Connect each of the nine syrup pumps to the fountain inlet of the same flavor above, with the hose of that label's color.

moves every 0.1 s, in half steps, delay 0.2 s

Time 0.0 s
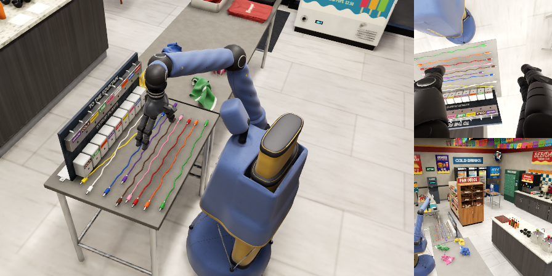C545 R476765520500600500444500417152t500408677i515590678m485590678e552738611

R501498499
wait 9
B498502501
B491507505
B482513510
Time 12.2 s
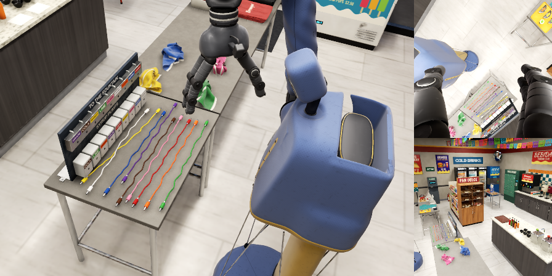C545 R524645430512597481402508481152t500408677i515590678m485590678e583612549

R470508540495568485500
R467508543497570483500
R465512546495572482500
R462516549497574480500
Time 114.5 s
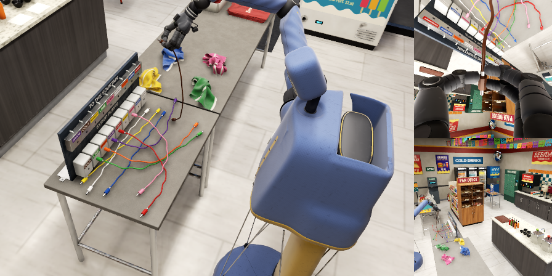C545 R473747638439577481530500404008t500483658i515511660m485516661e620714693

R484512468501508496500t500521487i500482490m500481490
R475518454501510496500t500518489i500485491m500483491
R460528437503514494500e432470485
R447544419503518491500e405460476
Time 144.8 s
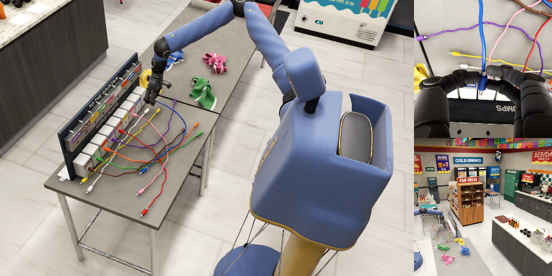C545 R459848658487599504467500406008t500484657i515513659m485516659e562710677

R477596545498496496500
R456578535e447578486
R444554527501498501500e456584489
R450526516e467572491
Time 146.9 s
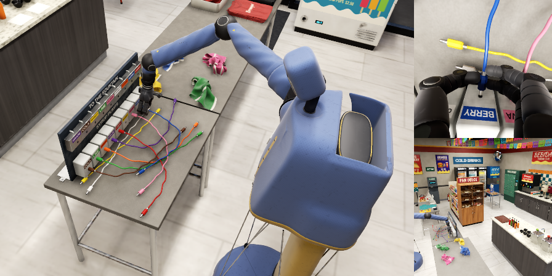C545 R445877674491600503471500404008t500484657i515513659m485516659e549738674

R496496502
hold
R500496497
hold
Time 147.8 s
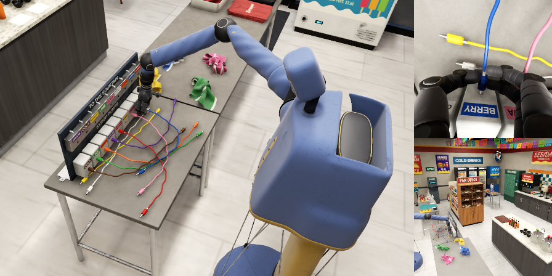C545 R443877675491600503470500404008t500484657i515513659m485516659e548739674

hold
hold
hold
R490496502500500503500
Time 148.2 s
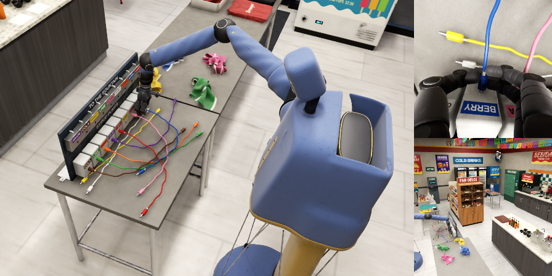C545 R442877675491599503471500404008t500484657i515513659m485516659e547739673

R486496503
R483496503
R479496505501500501500
R475496506
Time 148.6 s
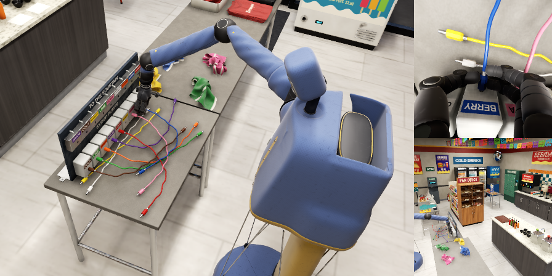C545 R441877675490599503471500404008t500484657i515513658m485516659e547740673

R472496509500500503500
hold
R473496508
hold
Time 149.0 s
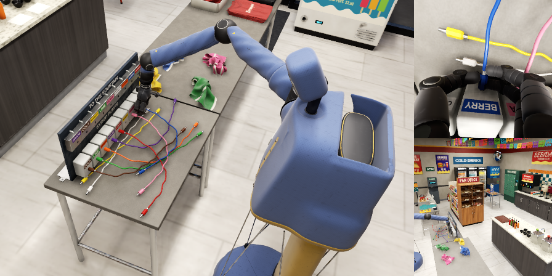C545 R439876676487599504471500404008t500484657i515513658m485516659e547740673

hold
R497502497t500520488i500483492m500481491
R504502493t500509495i500493497m500491496
R505502494t500497501i500505501m500502500
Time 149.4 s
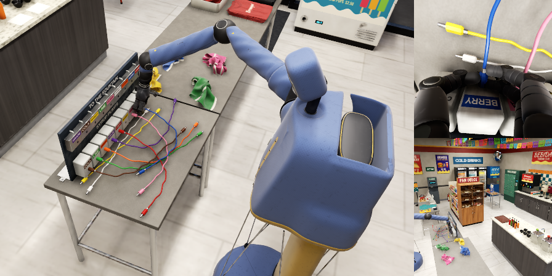C545 R439876676488599504471500404008t500484657i515513658m485516659e547740673

Rt500492502i500509502m500507501
Rt500492502i500510502m500508501
Rt500493502m500507501
Rt500498501i500502501m500503501
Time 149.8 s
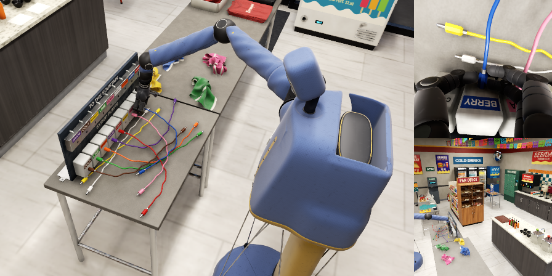C545 R439877676488599504471500404021t500477658i515520660m485521660e547740674

Rm500499500
Rt500502500i500499500m500499500
hold
R507484496500500497500t500500499i500501500
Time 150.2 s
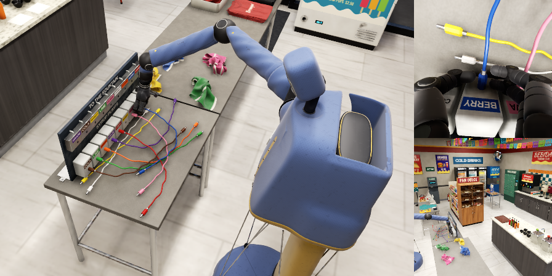C545 R439877676488599504471500404025t500475659i515523660m485523660e547740674

R515464492498500490500t500499500
R532448486495506485500e491470492
R555444480494514483500
R572450482495526487500
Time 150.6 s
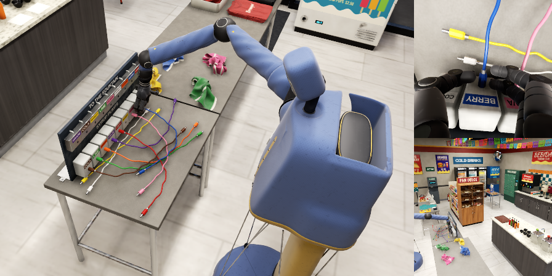C545 R443871675494600502469500405025t500475659i515523660m485523660e547736673

R580468488497540494500
R568484495499554499500
R541494503501566501500e536514520
R517496508503572503500e516514509
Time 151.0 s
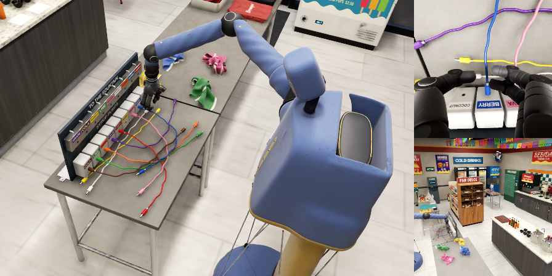C545 R458864673498600501444500417025t500475659i515523660m485523660e559733680

R505496513503574503500
R502498516504574501500
R503498517506574503500
R502498516506574503500e490516496
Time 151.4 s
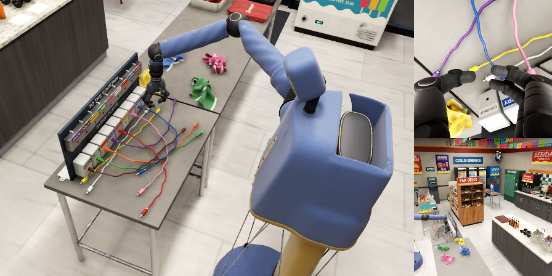C545 R460864676498600504409500459025t500475659i515523660m485523660e562737682

R503496517507576501500
R500496514506574500500
R502498513506570500500e477514489
R502498510504558498500e473494485
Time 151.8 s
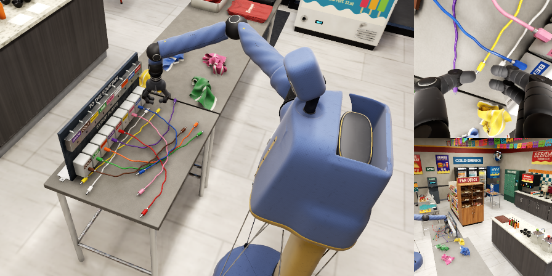C545 R460864680501600509401500514025t500475659i515523660m485523660e560740681

R500494508504542498500e471486484
R502494504504524498500
R503496500
R501498499500502500500
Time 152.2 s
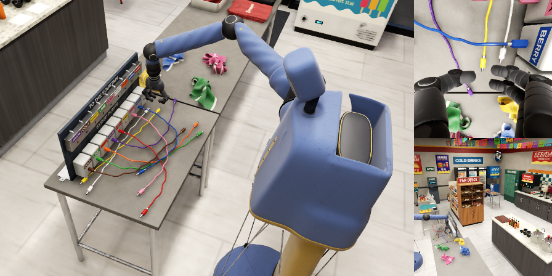C545 R460864682505599511411500545025t500475659i515523660m485523660e556737679

hold
hold
R503516497502500504500
R503538497502500510500
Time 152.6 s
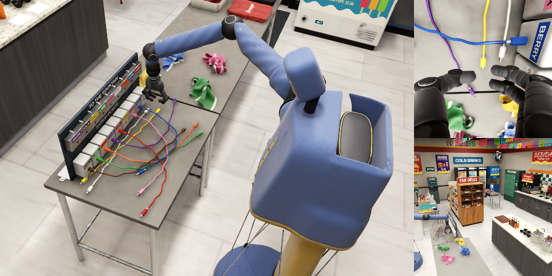C545 R460864682506599510411500546025t500475659i515523660m485523660e556738679

R506562497500500514500
R504574498500498517500
R504570498502500513500e516540509
R501554496502500510500e503530503
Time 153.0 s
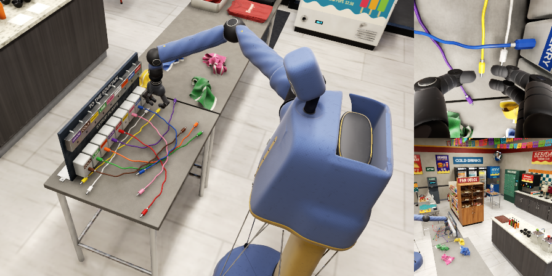C545 R460877682497599511411492546026t500475659i515523661m485523660e561745682

R500536494
R503522497
R510514495501504501500
R511500494500506503500
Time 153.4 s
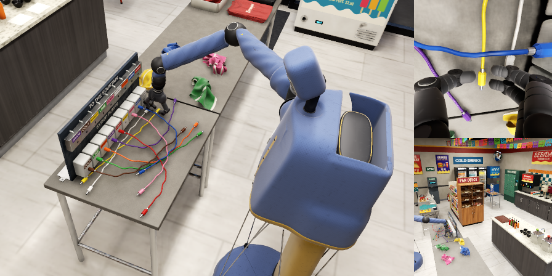C545 R460887682493599512412489546026t500475659i515523661m485523660e562749682

R514496491499508501500
R514498491499508499500
R504498496496504493500
R496500499493498487500
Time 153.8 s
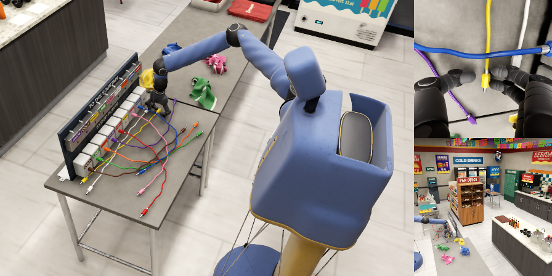C545 R463887681493599512415488551026t500475659i515523661m485523660e564750683

R493504502492496485500
R496506502494498486500
R499502499
hold
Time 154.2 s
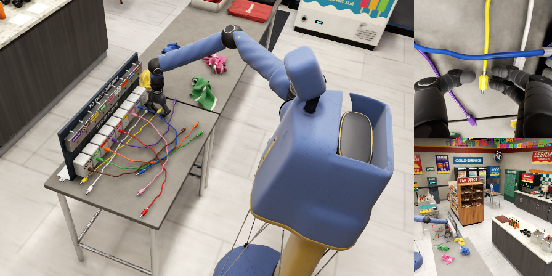C545 R462889682503600506413499550025t500475659i515523660m485523660e556751679

Ri500501501
hold
hold
R503498500
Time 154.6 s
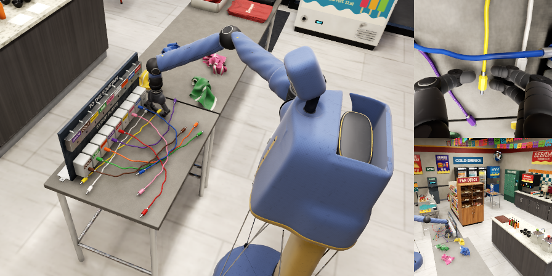C545 R462889682503600506413500550025t500475659i515523659m485523660e555752679

R504498501t500505500i500497501m500495500
Ri500496501
Rt500505500i500496501m500495500
Rt500503500i500496501m500495500
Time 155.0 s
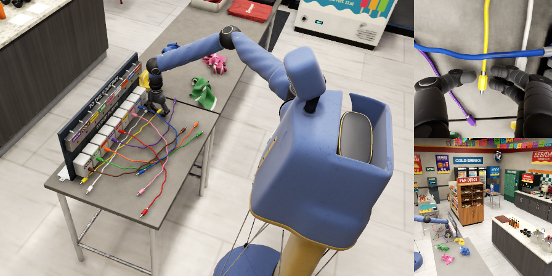C545 R462889682503600506413500550019t500479659i515521659m485520660e556752679

Rt500503500i500496501m500495500
Rt500498500i500496501m500500499
Ri500496500m500501499
Ri500495500
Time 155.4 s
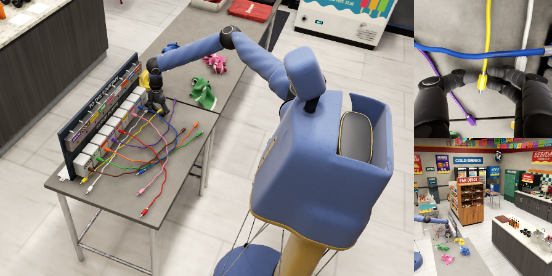C545 R462889682503600506413500550013t500481659i515516660m485517661e556752679

hold
Rt500505498i500498499m500497499
Rt500515492i500492495m500489494
Rt500523486i500485491m500482490
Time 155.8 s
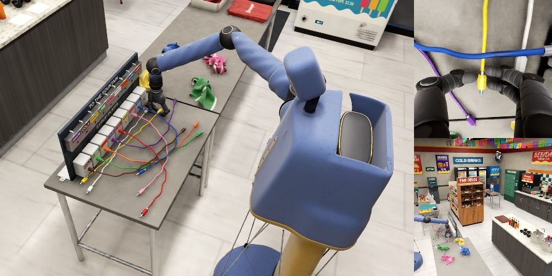C545 R462889682504600506413500550013t500479659i515512659m485517660e556752679

Rt500524485i500481489m500480489
hold
Rm500480489
Rt500523485
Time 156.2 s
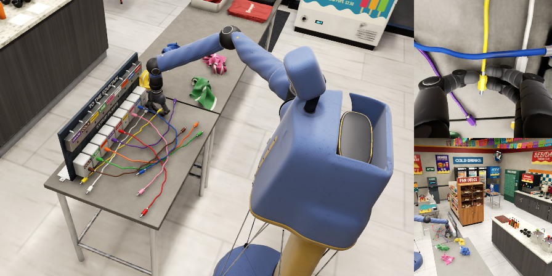C545 R462889682504600506413500550008t500483658i515512659m485516659e556752679

hold
R501496499
R503488506499498501500
R509476514499494501500
R513460526499488501500e516480509
R518448536500482500500e516470512
R526432552503476497500e523462513
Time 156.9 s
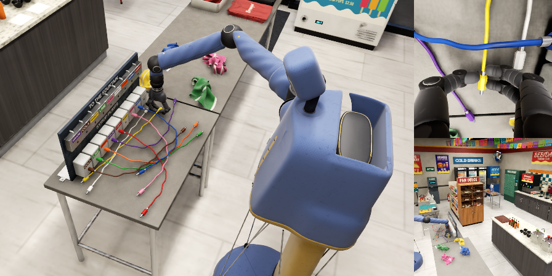C545 R463885685502600505411500546008t500483658i515512659m485516659e559749681

R532418563507470496500e527454512
R540402577510466495500e540450516
R546386588513462495500e554442518
R551376592518460495500e558436517
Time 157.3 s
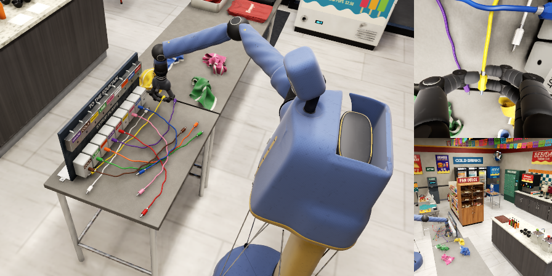C545 R470868700502599510403500525008t500483658i515512659m485516659e568738685

R553370589523460497500e567438516
R553364583524464498500e575444516
R552358576525468499500e582450515
R548352562527472501500e585454512
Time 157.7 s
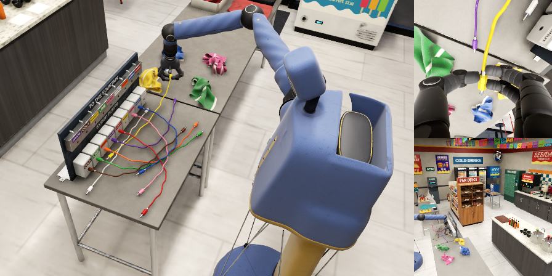C545 R481841720498597525400499496008t500483658i515512659m485516659e585724689

R545350548527474501500e585462509
R538344530526474502500e585468506
R532338513526474505500e582472503
R522336494524474506500e574476501
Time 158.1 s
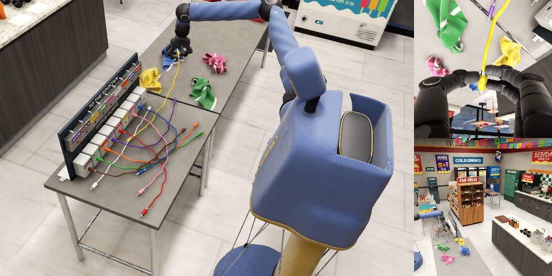C545 R490809732489591541403499475008t500483658i515512659m485516659e606715692

R516336480521476506500e561474497
R509352470519480507500e545478496
R503374465516484504500e531472493
R499384460514484505500e525460488
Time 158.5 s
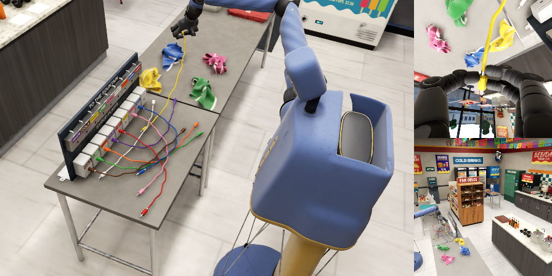C545 R493776729475582551409499458008t500483658i515512659m485516659e621709692

R497382451513484507500e529450484
R497378442513484507500e526448481
R491376425513484507500e518442478
R483380410510484507500e508436474
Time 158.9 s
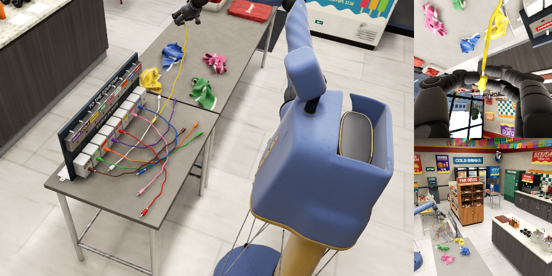C545 R492751720465575556415500447008t500483658i515512659m485516659e627699688

R473388392509484505500e495430470
R465406379507486504500e481430468
R457430368504488504500e465428464
R451448357501490501500e451426459
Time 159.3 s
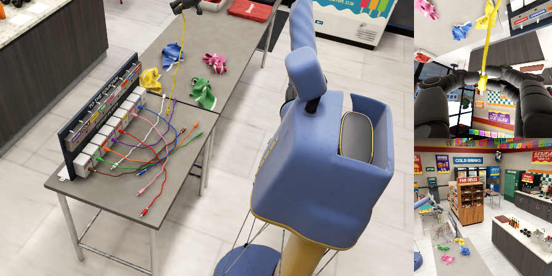C545 R487727698455569556422500437008t500483658i515512659m485516659e626682681

R445466349500492500500e435426452
R440482342499492499500e422428446
R437492339496494499500e412430439
R437498336494496497500e405434432
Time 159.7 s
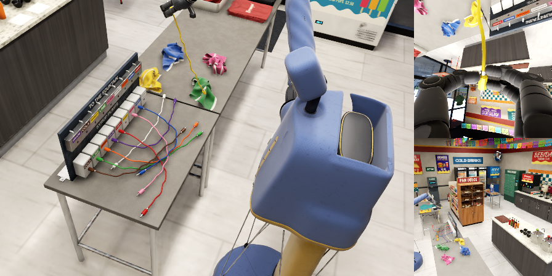C545 R475720667451568554426501432008t500483658i515512659m485516659e612664669

R436500338494496497500e400440425
R436500338496494496500e399446421
R437500339496494496500e399454415
R437500339496496499500e400462411
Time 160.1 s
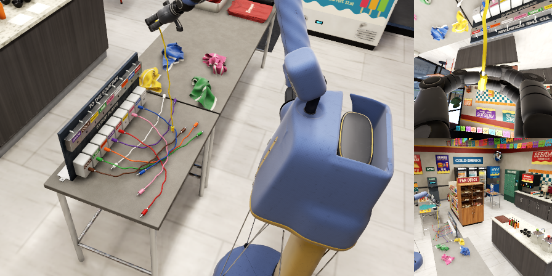C545 R462720632451571551428501430008t500483658i515512659m485516659e590648650

R439502338496496499500e400468405
R439500338496494496500e402474400
R437500339496494496500e405480397
R437500339496494499500e409488392
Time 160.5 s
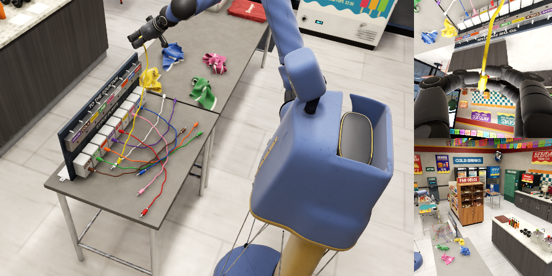C545 R448721597451573548430501428008t500483658i515512659m485516659e568639627

R439500343496496499500e413494391
R442500349496496499500e419500391
R446500361499494499500e446488383
R454502380499494499500e479470370
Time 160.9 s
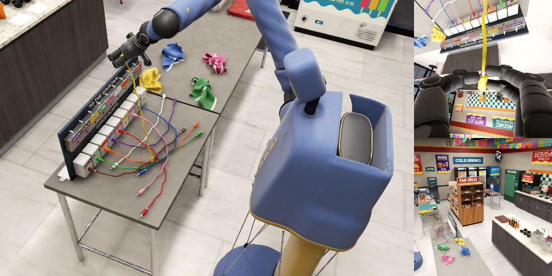C545 R435722564452575545432500426008t500483658i515512659m485516659e549637601

R465498401497496500500e502464373
R474494420497498500500e507474394
R480496443e495492435
R485498464497498500500e488504469
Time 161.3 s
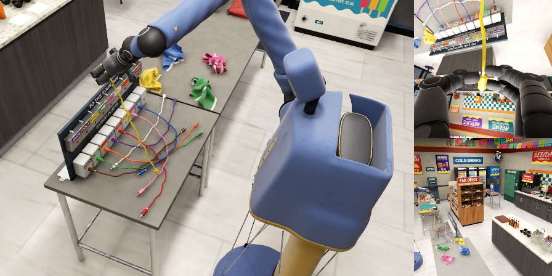C545 R426722541452576543434501425008t500483658i515512659m485516659e548630573

R491498480e488506489
hold
hold
hold
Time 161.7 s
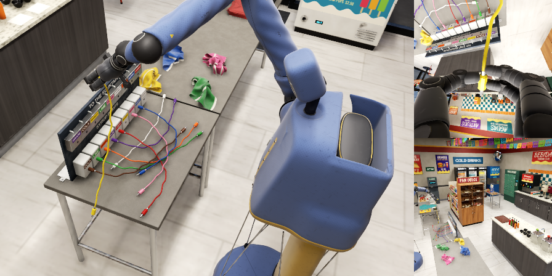C545 R424723536452577542434500424008t500483658i515512659m485516659e547630568

hold
R501498496
hold
R501500496
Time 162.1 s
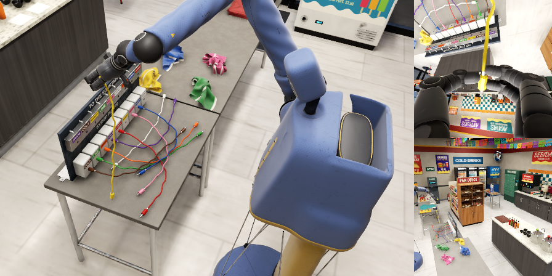C545 R424722536451577542435500424008t500483658i515512659m485516659e547630569

R501500496
hold
hold
hold
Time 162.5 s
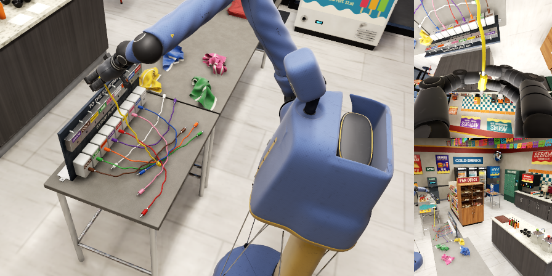C545 R424723536451577542435500424008t500483658i515512659m485516659e547630569

hold
R503518497
R503544497
R501566499
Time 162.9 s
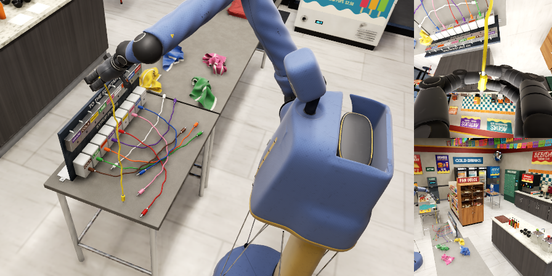C545 R424724536451577542435500424008t500483658i515512659m485516659e546631569

R500578500e466526509
R505582513500498500500e471526519
R511574527499496499500e477524539
R517552538497496497500
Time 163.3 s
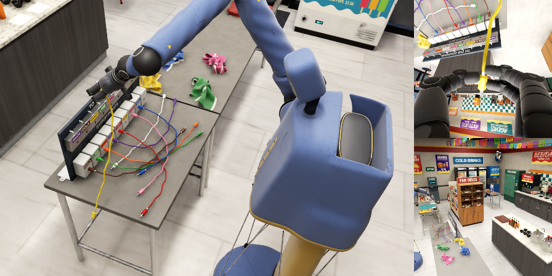C545 R424741538451577542435500424008t500483658i515512659m485516659e540636572

R517534543497496497500
R514518538499496499500
R512510531499496499500
R514514538498496496500e508508549
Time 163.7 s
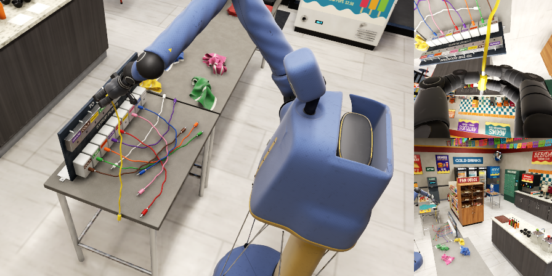C545 R427750547451578539437500422008t500483658i515512659m485516659e539638582

R519522559497494494500e513510568
R524536586496492493500e521518597
R528546604494490492500e526526615
R531556609493490490500e526536618
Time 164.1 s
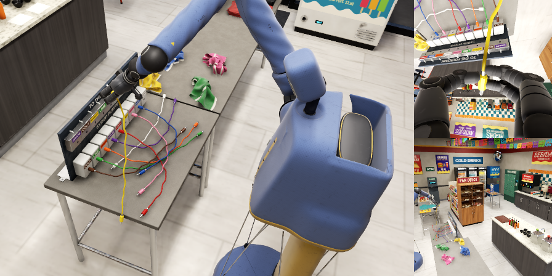C545 R430755560452580536441500419008t500483658i515512659m485516659e543639597

R531560604493492490500e526542615
R530566597493492487500e523548607
R527570594493490487500e521552603
R525574590491490486500e520556598
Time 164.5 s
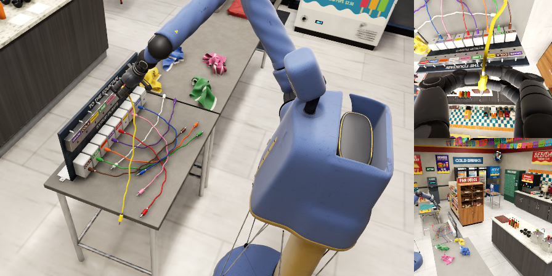C545 R436769583456585528446500416008t500483658i515512659m485516659e549647621

R525580590491492486500e517562590
R524586588492494485500e512564580
R522590584492494485500e506566572
R521594574492492485500e500566564
